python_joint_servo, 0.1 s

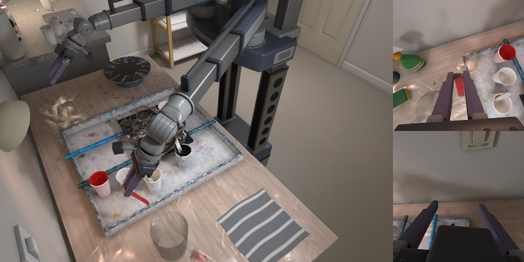R joints -5 97 122 0 -40 13, 848 -93 330, 76 8 -64, -5 -98 -18, 80. L joints 30 170 162 23 -68 132, 802 514 279, 51 -12 -85, -22 -98 0, 17. Torso joints 744. Camera 870 977 957, -39 -58 -72, -83 56 0
right.servo_j([-0.094, 0.097, 0.122, 0.007, -0.698, 0.227])
right.gripper.move(0.080)
left.servo_j([0.532, 0.170, 0.162, 0.398, -1.185, 2.308])
left.gripper.move(0.017)
torso.move(0.744)

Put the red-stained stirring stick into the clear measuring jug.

right.servo_j([-0.094, 0.097, 0.122, 0.006, -0.698, 0.228])
left.servo_j([0.612, 0.177, 0.169, 0.424, -1.227, 2.214])
left.gripper.move(0.015)
